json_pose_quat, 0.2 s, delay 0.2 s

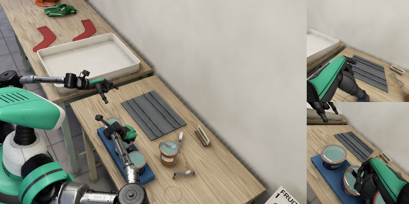R 470 -63 116, -5 16 -99, 98 22 -1, 0, tips 17 40 104, 20 50 105, 6 44 67, -10 41 60, -22 40 54. L 557 170 198, 39 -67 -63, -86 -50 0, 71, tips 15 12 123, 15 -105 123, 6 -44 74, -9 -40 66, -21 -39 60. Base. Camera -8 -814 1186, 48 56 -68, 78 -62 5
{"right": {"position": [0.470, -0.063, 0.116], "rotation": [0.069, -0.623, -0.778, -0.046], "gripper": 0.000, "thumb": [0.017, 0.040, 0.104], "index": [0.020, 0.050, 0.105], "middle": [0.006, 0.044, 0.067], "ring": [-0.010, 0.041, 0.060], "little": [-0.022, 0.040, 0.054]}, "left": {"position": [0.557, 0.170, 0.198], "rotation": [0.214, 0.782, -0.450, 0.373], "gripper": 0.071, "thumb": [0.015, 0.012, 0.123], "index": [0.015, -0.105, 0.123], "middle": [0.006, -0.044, 0.074], "ring": [-0.009, -0.040, 0.066], "little": [-0.021, -0.039, 0.060]}, "base": [0.000, 0.000, 0.000]}

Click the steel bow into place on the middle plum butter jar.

{"right": {"position": [0.469, -0.064, 0.121], "rotation": [0.075, -0.623, -0.778, -0.037], "thumb": [0.020, 0.055, 0.097], "index": [0.023, 0.037, 0.099], "middle": [0.006, 0.044, 0.064], "ring": [-0.010, 0.042, 0.057], "little": [-0.022, 0.042, 0.051]}, "left": {"position": [0.559, 0.170, 0.198], "rotation": [0.215, 0.783, -0.450, 0.372], "middle": [0.006, -0.043, 0.074], "little": [-0.021, -0.039, 0.059]}}
